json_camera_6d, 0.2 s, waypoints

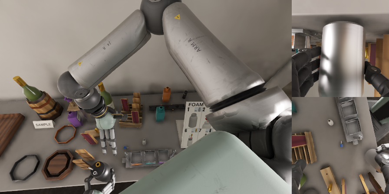R -128 150 570, 25 64 73, -12 76 -63, 121, tips 0 -70 145, 23 103 129, 0 69 147, -23 102 130. L -204 371 609, 12 -44 89, -99 -11 8, 67, tips 0 45 145, 23 -39 147, 0 -39 146, -23 -37 146. Base. Head -30 50. Camera 780, 0 -64 -77
{"right": {"position": [-0.128, 0.150, 0.570], "rotation": [0.961, -0.067, -0.267, -0.123, 0.765, -0.633], "gripper": 0.121, "thumb": [0.000, -0.070, 0.145], "index": [0.023, 0.103, 0.129], "middle": [0.000, 0.069, 0.147], "ring": [-0.023, 0.102, 0.130]}, "left": {"position": [-0.204, 0.371, 0.609], "rotation": [-0.062, 0.891, 0.450, -0.991, -0.107, 0.075], "gripper": 0.067, "thumb": [0.000, 0.045, 0.145], "index": [0.023, -0.039, 0.147], "middle": [0.000, -0.039, 0.146], "ring": [-0.023, -0.037, 0.146]}, "base": [0.000, 0.000, 0.000], "head": [-0.524, 0.872]}

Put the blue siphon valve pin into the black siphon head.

{"right": {"position": [-0.128, 0.156, 0.575], "rotation": [0.975, -0.176, -0.133, 0.052, 0.769, -0.638], "gripper": 0.103, "thumb": [0.000, -0.059, 0.145], "index": [0.023, 0.103, 0.129], "middle": [0.000, 0.059, 0.147], "ring": [-0.023, 0.103, 0.129]}, "left": {"position": [-0.204, 0.370, 0.608], "rotation": [-0.062, 0.890, 0.451, -0.991, -0.107, 0.075], "gripper": 0.052, "thumb": [0.000, 0.014, 0.140], "index": [0.023, -0.021, 0.143], "middle": [0.000, -0.022, 0.144], "ring": [-0.023, -0.021, 0.142]}, "base": [0.000, 0.000, 0.000], "head": [-0.524, 0.872]}
